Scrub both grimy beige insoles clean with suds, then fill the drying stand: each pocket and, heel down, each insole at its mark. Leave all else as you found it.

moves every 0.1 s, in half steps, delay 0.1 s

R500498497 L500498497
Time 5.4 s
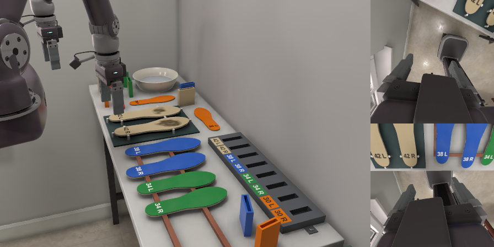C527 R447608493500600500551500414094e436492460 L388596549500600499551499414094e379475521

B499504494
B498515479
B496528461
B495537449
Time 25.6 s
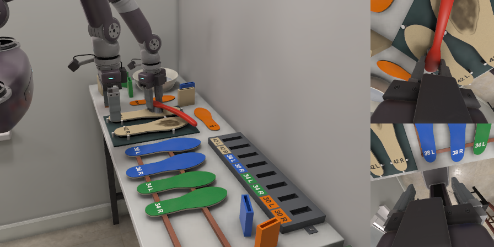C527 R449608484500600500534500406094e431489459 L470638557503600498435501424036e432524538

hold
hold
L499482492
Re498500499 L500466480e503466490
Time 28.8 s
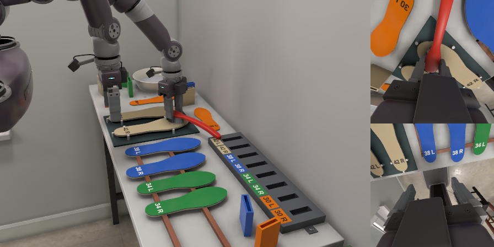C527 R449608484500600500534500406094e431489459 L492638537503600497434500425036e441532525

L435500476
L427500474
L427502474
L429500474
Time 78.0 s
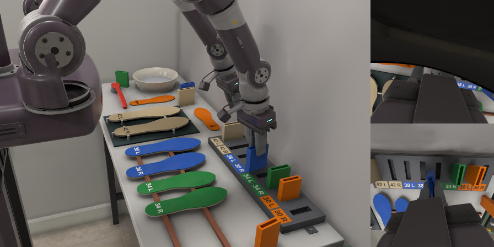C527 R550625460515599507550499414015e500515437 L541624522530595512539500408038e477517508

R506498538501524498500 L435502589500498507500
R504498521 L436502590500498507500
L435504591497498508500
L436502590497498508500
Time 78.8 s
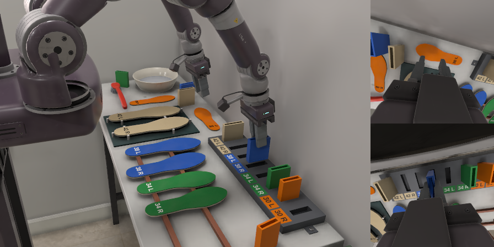C527 R552625469516599505534499406015e500518442 L514626560521597509541500409038e467513534

L439504587500498507500
L449502569500498507500
R500498497 L462500549
L478498526500500503500
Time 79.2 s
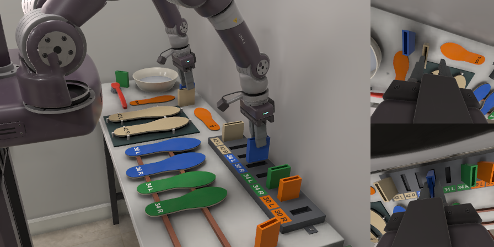C527 R552625469516599505534499406015e500518442 L503627576518598507543499410038e460515545

hold
hold
L501498498
hold
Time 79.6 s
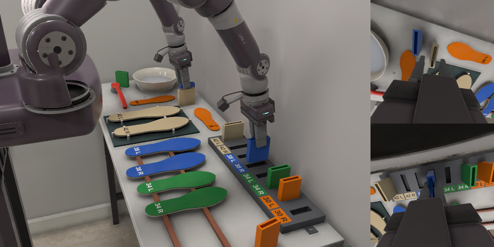C527 R552625469516599505534499406015e500518442 L499627581516598507543500410038e458516547

hold
hold
L499496494
R499498494 L500496493
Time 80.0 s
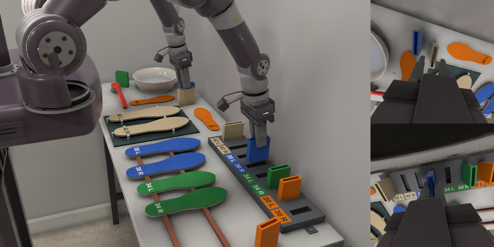C527 R552625469516599505534499406015e500518442 L499627582516598507543500410038e459516547

hold
hold
hold
R498502496501498498500
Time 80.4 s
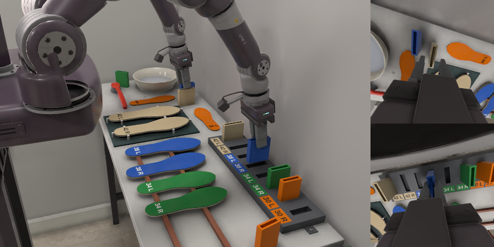C527 R552625468516599505534499406015e500518442 L500627581516598507543500410038e459515546

R498506496503498500500
R498510496
R500512497
R500512497
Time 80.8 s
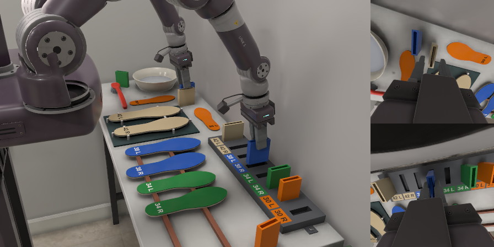C527 R552626468516598506534500406015e501519442 L500627581516598507543500410038e459515546

R498512499
R498514499
R498514499
R498512499
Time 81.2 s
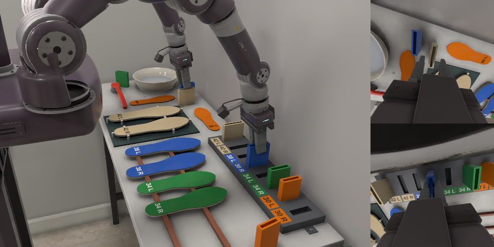C527 R552629468516598506534500406015e501522442 L500627581516598507543500410038e459515546

R497510498
hold
R500500497
hold
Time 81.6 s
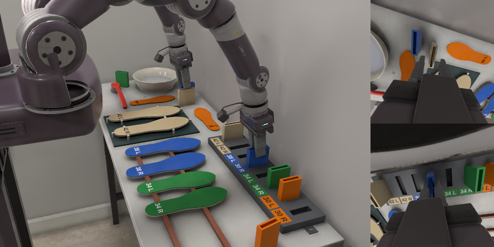C527 R552632468516598506534500406015e502523442 L500627581516598507543500410038e459515546

hold
R498500499500500500515
hold
hold
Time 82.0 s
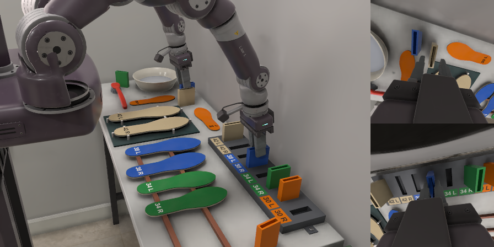C527 R552632468516599506534500406021e502524442 L500627581516598507543500410038e459516546

hold
hold
hold
R500482497 L504514501
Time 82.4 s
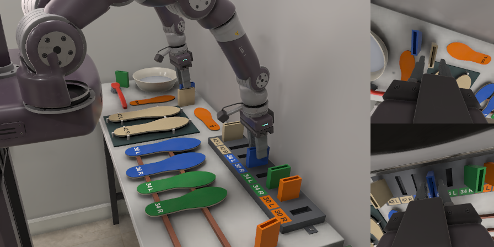C527 R552632468516599506534500406030e502524442 L500627581516598507543500410038e459515546

R500466497 L509530502
R500460497 L509538502502498501500
R498466499 L506532502
R498478499 L501518498500500500500
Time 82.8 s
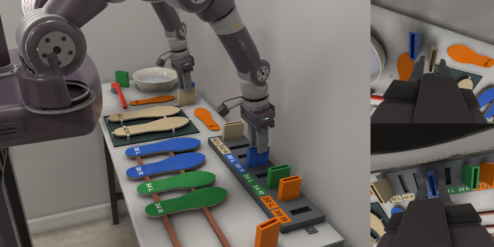C527 R552628468516598506534500406030e501519442 L501631581516599507543500410038e461521547

L500504497
hold
L500498497501500498474
hold
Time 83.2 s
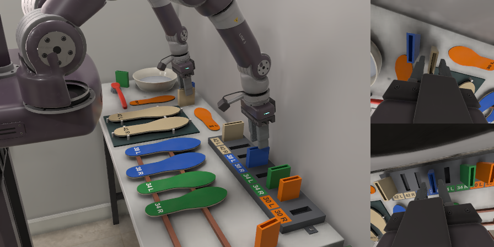C527 R552624468516598506534500406030e500518442 L502635582515599507543500410038e461523548

L498498499500500500500
hold
hold
L498498496500500500496
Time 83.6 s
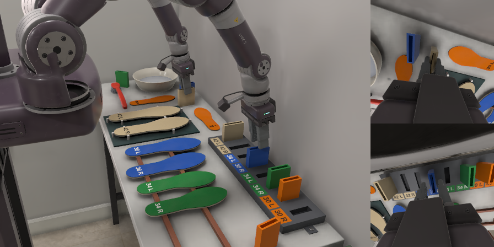C527 R552624468516599506534500406030e500518442 L502635582516598508543500410015e461523548

hold
hold
hold
R496498469500498500508 L505480484
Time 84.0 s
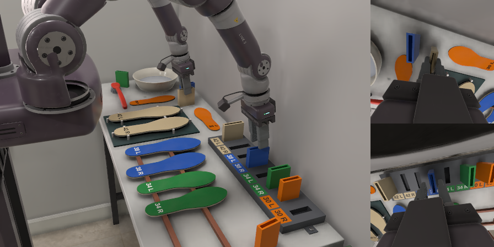C527 R552624468516599506534500406030e500518442 L502635582516598508543500410015e461523548

R492500438499496502500 L514462465
R488500410498494506500 L527456435500502500500
R486500393497492508500 L537464410
R488500385497492508500 L543468397500504500500
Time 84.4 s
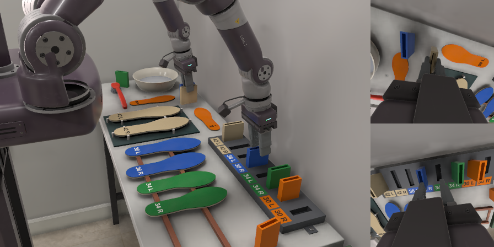C527 R551624458514599506537500407038e501515436 L505630575516598508543500410015e463517543

R488500385495492506500 L546468397
R485500385495492506500 L545468398
R484500387495492506500 L542470399498502499500
R485500385495492506500 L543470397498504499500
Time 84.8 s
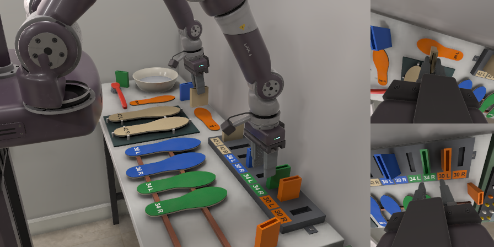C527 R548625434509599504543500410038e503512422 L514623554515598508541501409015e468510530

R485500385494492508500 L543468397
R486500386494492508500 L545468398498504499500
R486500391495494506500 L545468398
R489500409495494506500 L545470398
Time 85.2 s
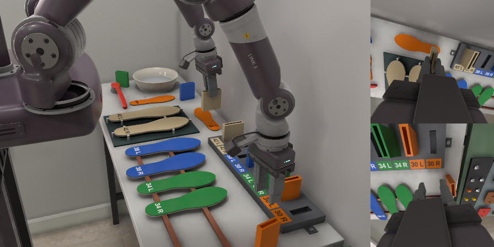C527 R546625410504600502548500412038e504511409 L524617533516598508539501408015e472506516

R491498433496496505500 L545468398497502500500
R494498465498498503500 L544470400497504500500
R497498488 L544470400498504499500
L543482402
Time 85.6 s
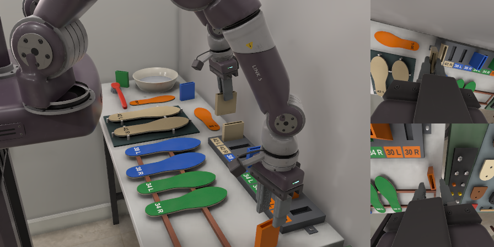C527 R544625395500600501551501414038e504512400 L534611511516599507538501407015e474505504

L539500409498504499500
L526542439
L512580474498504499500
L502588494
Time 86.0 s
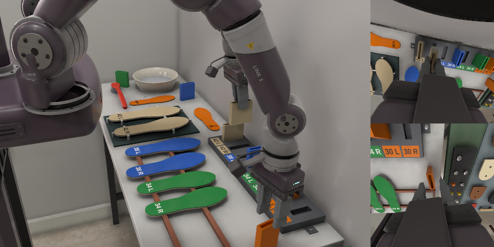C527 R544625395500600500551500414038e504512400 L542612493516599507535501406015e479511494

L499568502
L498536503
hold
hold
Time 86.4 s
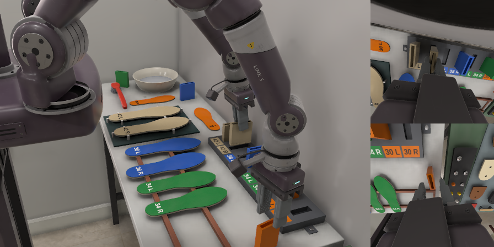C527 R545625395500600500551500414038e504512400 L542626492516599506534500406015e482522493

hold
hold
hold
R498498503 L498500503
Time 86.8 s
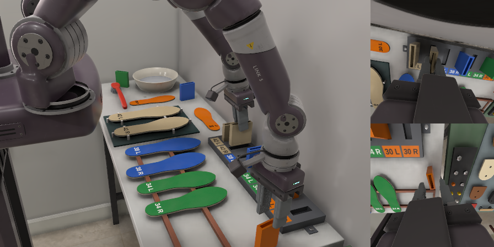C527 R544625395500600500551500414038e504512400 L542627492516598506534500406015e482522493

R496496505 L496500505
hold
R498498503
hold
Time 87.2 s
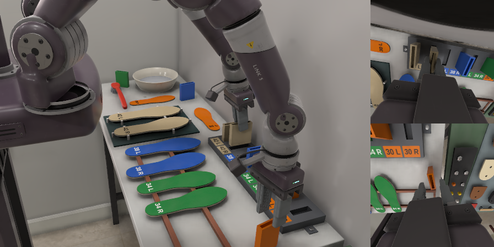C527 R544625395500600500551500414038e504512401 L542627493516598506534500406015e482522493

hold
L498500499503500500500
L500504500
L500508500503500500500
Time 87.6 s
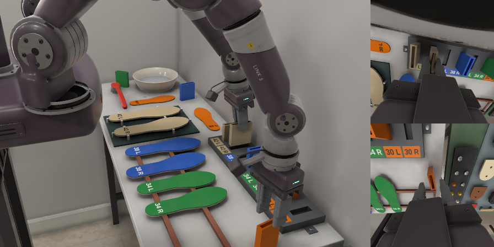C527 R544625395500600500551500414038e504512401 L542627493516598507534501406015e482522493

L499510502
L497510500
L497510500
L497512500
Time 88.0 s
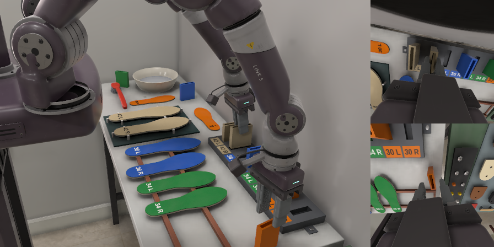C527 R544625395500600500551500414038e504512401 L543630493516598508534502406015e483525492

L497512500
L497512500
L497512500
hold
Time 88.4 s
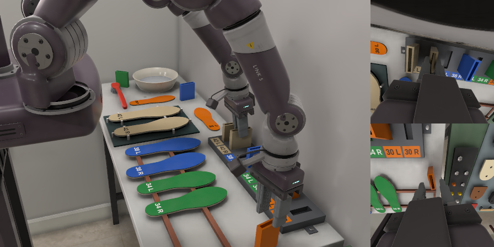C527 R544625395500600500551500414038e504512401 L543633493516598508534502406015e483527492

hold
L498500503500500500515
hold
hold
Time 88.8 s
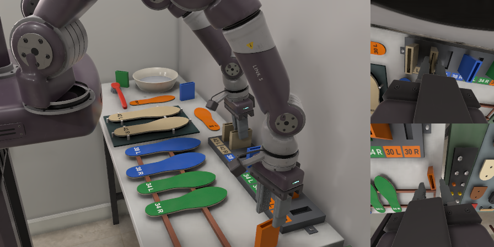C527 R544625395500600500551500414038e504512401 L543634493516598508534502406030e483528492

L497498500
R497496500
hold
hold
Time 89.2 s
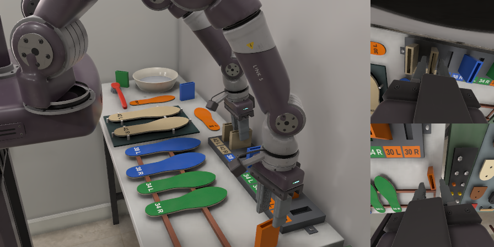C527 R544625395500600500551500414038e504512401 L543634493516598508534502406030e483528492

hold
R496516502 L497482500
R496532502500498500500 L497466500
R496538502 L497460500
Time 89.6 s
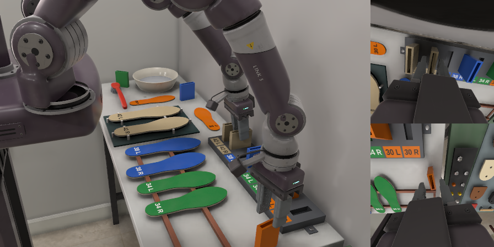C527 R545625395500600500551500414038e504513401 L543633493516598508534502406030e483527492

R497532500498498499500 L496466502
R497520500 L498478503
R496506502
hold
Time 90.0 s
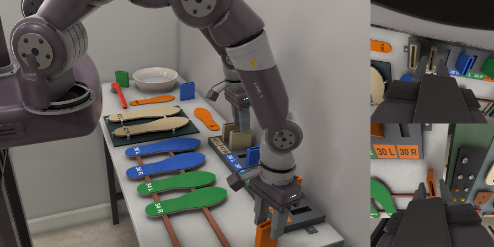C527 R544634395500600500552500415038e506518400 L543626493516598508534502406030e482522493

R499496502500500500474 L497498500
hold
hold
hold
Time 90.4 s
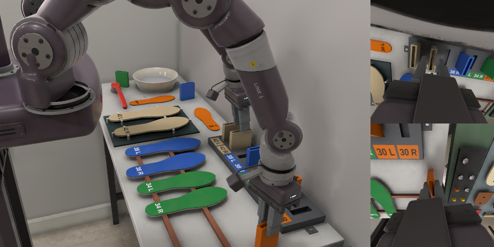C527 R544634395500600500552500415015e506518401 L543626493516598508534502406030e482522493

hold
R497498500500500500496
hold
hold
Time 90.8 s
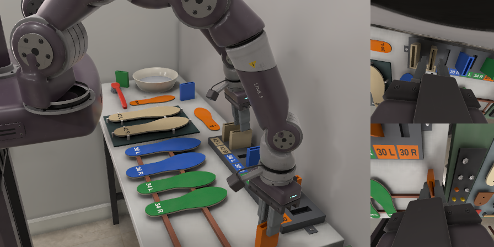C527 R544634395500600500552500415015e506518400 L543626493516598508534502406030e482522493

hold
R497474500 L489492524500500500508
R501452506500504500500 L477484550
R519448525500508500500 L467476576498498499500
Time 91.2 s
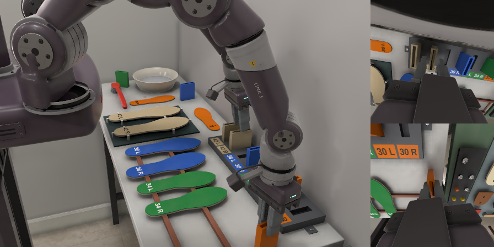C527 R544632395500600500552500415015e506517400 L542626494516598508534502406030e482521493

R542462544500512500500 L461472591498496499500
R561480559500514500500 L460472598500496500500
R570496566500516500500 L460474598500496500500
R573502569500514497500 L461472596500496500500
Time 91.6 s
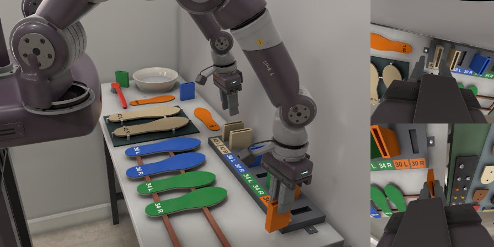C527 R550624401500600500546500411015e507515406 L536621509517598507536501407038e478512504

R569502565500514497500 L459470597502496501500
R554500554501512498500 L457470598502496501500
R538500539501508498500 L457474598500496500500
R519500522 L459484600500496500500
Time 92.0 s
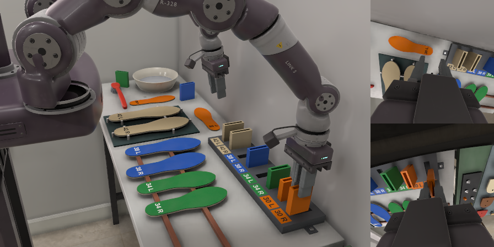C527 R566625416499600499536500407015e513524414 L526615532517598507538501408038e472505516

R505498506 L458496601
L459510600502496501500
L460522598502496501500
L460528598500496500500
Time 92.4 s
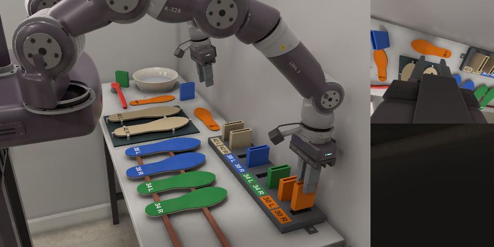C527 R569625419500600500534500406015e514526415 L518614553516598507541500409038e467505528

L460528598500496500500
L459528597500496500500
L457528596502496501500
L459528597502496501500
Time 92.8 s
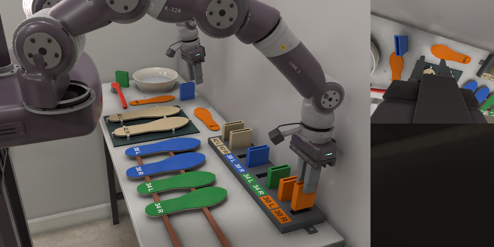C527 R569625419500600500534500406015e514526415 L510620573516598507543499410038e463511541

L462526592503496500500
L467522576501496498500
L476514555
L487506530
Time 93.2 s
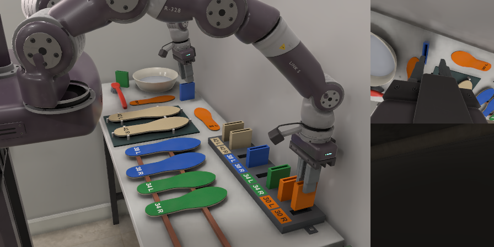C527 R569625419500600500534500406015e514526415 L503625590516598507545499411038e459519551

hold
hold
hold
hold
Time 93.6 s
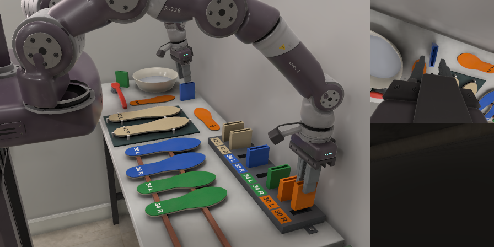C527 R569625419500600500534500406015e514526415 L500627596516598507546499411038e457522554

hold
R498498496 L499498494
hold
hold
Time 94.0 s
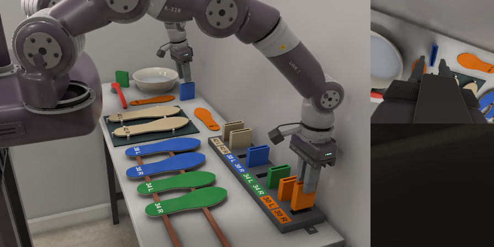C527 R569625419500600499534500406015e514526415 L500627595516598508546499411038e458521553

hold
hold
R497506500
R497512500501500498500
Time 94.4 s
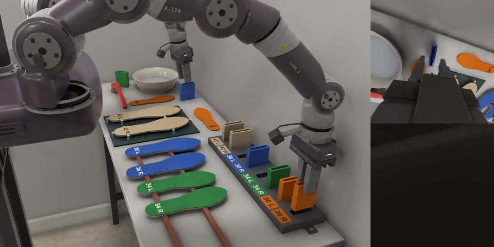C527 R569625419500600500534500406015e514526415 L500627595516598508546500411038e458521553

R497514500
R498514499
R498514499
R498514499
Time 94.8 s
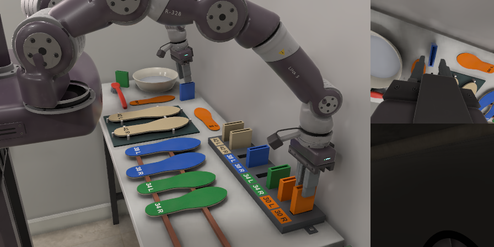C527 R569627419501600500534500406015e514528415 L500627595516598508546499411038e458521553

R497514498
R497512498
hold
hold
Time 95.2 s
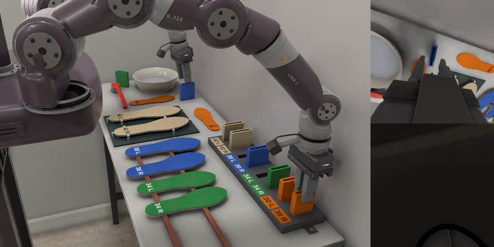C527 R569631419501600500534500406015e515531415 L500627595516598508546499411038e458521553

R498500499500500500515
hold
hold
hold
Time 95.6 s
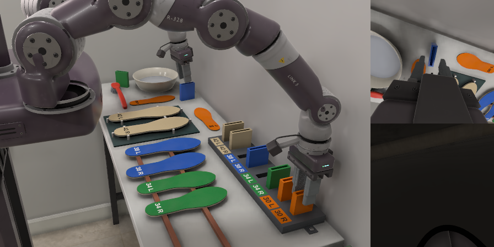C527 R569632419500600500534500406030e515531415 L500627595516598508546499411038e458521553

hold
hold
R498482499 L503514502
R498466499 L509532504502500501500
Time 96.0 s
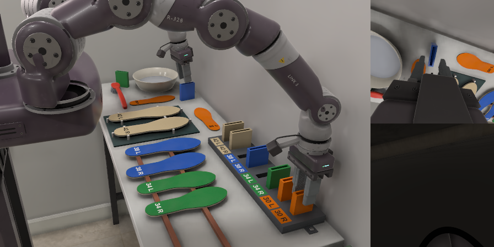C527 R569632419500600500534500406030e515531415 L500627595516598508546499411038e458521553

R500460500 L509540504
R497464500 L508534503
R497478500 L502518501
hold
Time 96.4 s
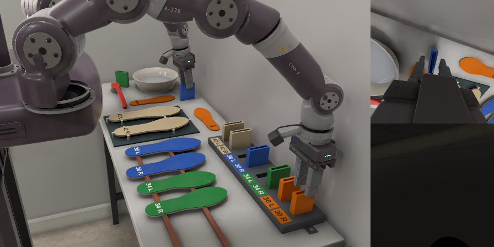C527 R569625419501600500534500406030e514525415 L502635596515599508546500411038e460529554

R497498498 L497498498
L498498499500500500474
L498498499
hold
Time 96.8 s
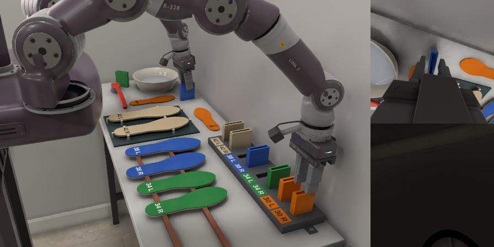C527 R569624419500600500534500406030e514524415 L503635596515598508546500411020e460530554

hold
hold
L498498499500500500496
hold
